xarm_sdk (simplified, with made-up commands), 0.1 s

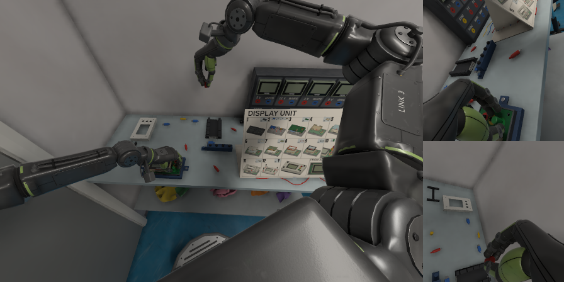R 542 -221 343, 0 1 -100, 92 38 1, 4, tips 15 37 125, 24 53 125, 6 57 126, -10 43 56, -22 42 51. L 447 -19 46, 2 -4 -100, -25 97 -4, 18, tips 15 -30 124, 23 -62 125, 7 -63 125, -10 -41 62, -21 -40 58. Base. Head -25 49. Camera 94 -34 594, 59 -27 -76, -42 -91 0
right.set_servo_cartesian([542.0, -220.6, 343.4, 179.6, -0.6, 112.6])
right.set_gripper_position(31)
right.move_thumb(14.8, 36.6, 124.5)
right.move_index(23.8, 53.2, 124.8)
right.move_middle(6.2, 57.2, 125.5)
right.move_ring(-10.2, 42.7, 55.9)
right.move_little(-21.9, 41.8, 51.1)
left.set_servo_cartesian([447.0, -18.6, 46.0, -177.6, 0.5, -165.5])
left.set_gripper_position(155)
left.move_thumb(15.1, -30.3, 124.3)
left.move_index(23.4, -62.5, 125.4)
left.move_middle(6.8, -63.2, 125.0)
left.move_ring(-10.0, -40.5, 61.9)
left.move_little(-21.4, -39.6, 57.6)
base.move(0.0, 0.0, 0.0)
head.move(-25.0, 49.5)

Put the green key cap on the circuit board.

right.set_gripper_position(0)
right.move_thumb(13.8, 48.1, 120.9)
right.move_index(23.4, 51.6, 124.2)
right.move_middle(5.6, 47.0, 121.0)
right.move_ring(-10.6, 42.3, 56.3)
right.move_little(-21.3, 41.0, 52.0)
left.set_servo_cartesian([447.3, -19.0, 49.4, -177.6, 0.5, -165.5])
left.set_gripper_position(164)
left.move_thumb(15.2, -30.4, 124.3)
left.move_index(23.4, -62.7, 125.5)
left.move_middle(6.7, -63.3, 125.0)
left.move_ring(-10.0, -40.5, 63.5)
left.move_little(-21.0, -39.7, 58.3)
head.move(-24.9, 49.4)
